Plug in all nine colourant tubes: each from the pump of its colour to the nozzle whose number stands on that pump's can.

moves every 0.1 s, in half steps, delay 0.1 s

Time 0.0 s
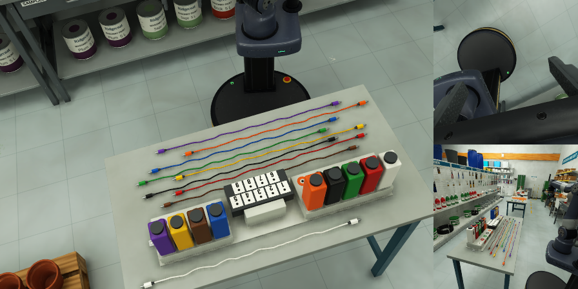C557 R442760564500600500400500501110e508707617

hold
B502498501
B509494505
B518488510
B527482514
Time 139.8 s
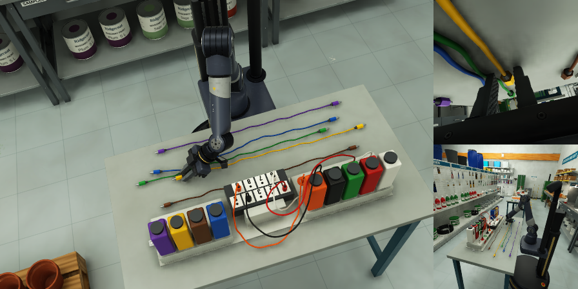C557 R430858446431571483524500403023e474749505

R488500498
hold
hold
R499500502500500500477
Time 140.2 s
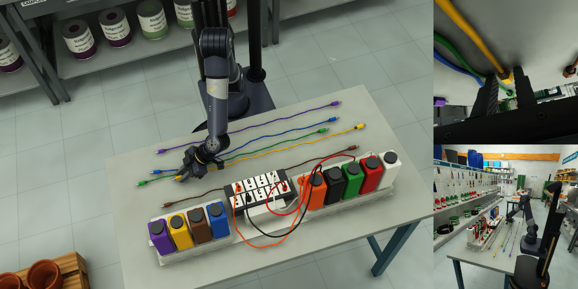C557 R427858445431571483524500403023e473749504

hold
hold
hold
hold
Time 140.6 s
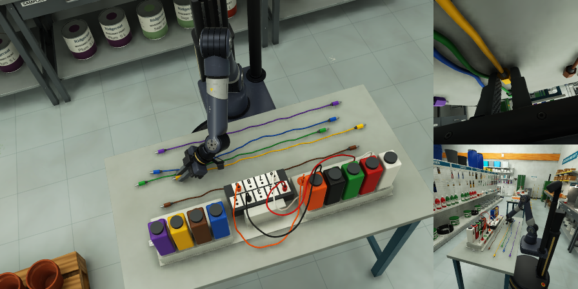C557 R427858445431571483524500403015e473749505

hold
R502488501
R506476501
R507458499497504496500
R508446498494508490500
R506444494490514481500
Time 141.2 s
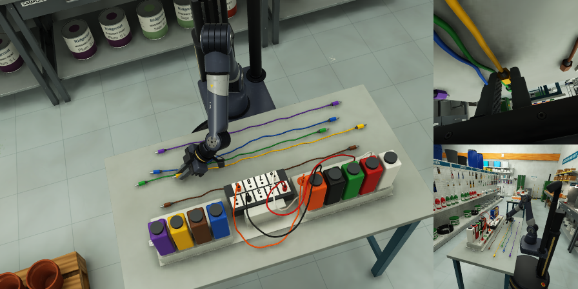C557 R428852445432572483522498402015e473746512

R502452488485520474500
R501458482481526467500
R499462481479530464500
R500464479477532463500
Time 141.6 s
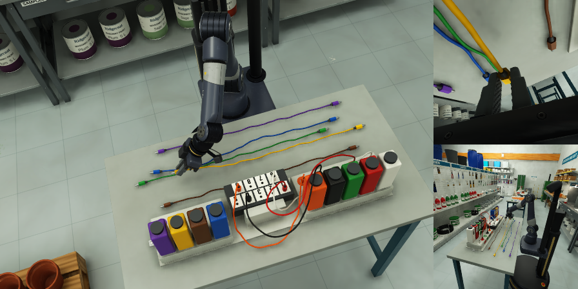C557 R429842442446583484504484401015e472744519

R500464479477532463500
R499464477478532461500
R499462477476532460500
R499466472475532462500
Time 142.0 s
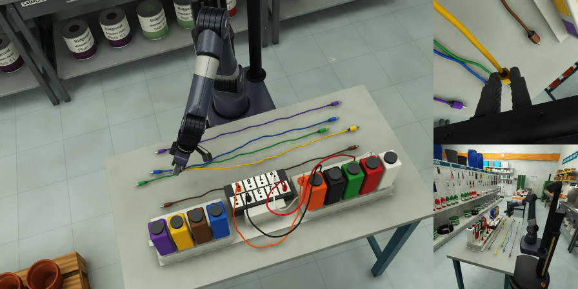C557 R429834437468592479474470408015e470744522

R498470470478532461500
R495478463478532461500
R493482458476532460500
R492484455475532462500
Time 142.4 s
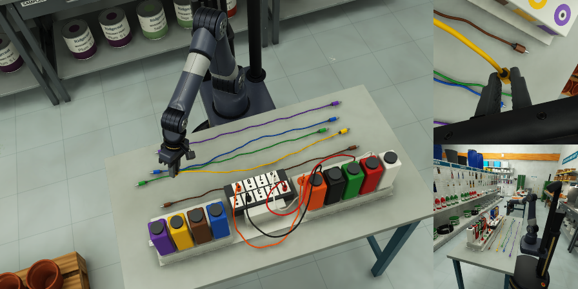C557 R429828431487594470447468422015e468744521

R493482453475532462500
R495484454476532460500
R495490454476532460500
R500498454476532460500
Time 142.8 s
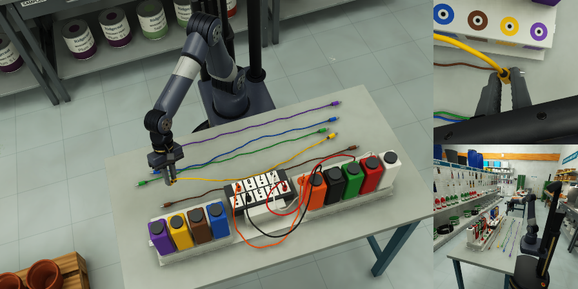C557 R427824421506589454422475443015e463746517

R506504455477530463500
R511514454480528466500
R515522451483524473500
R516528449488516480500
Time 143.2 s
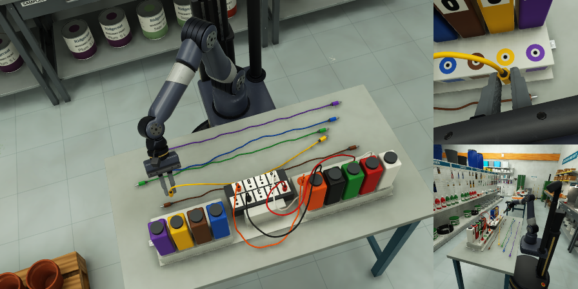C557 R428825411517576438406493466015e459748513

R515528451492508489500
R511522463
R509514475
R504506488
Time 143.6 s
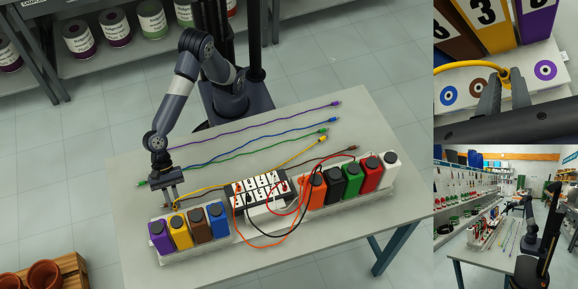C557 R431831400519571432404500473015e456751505

hold
R499498502
hold
hold
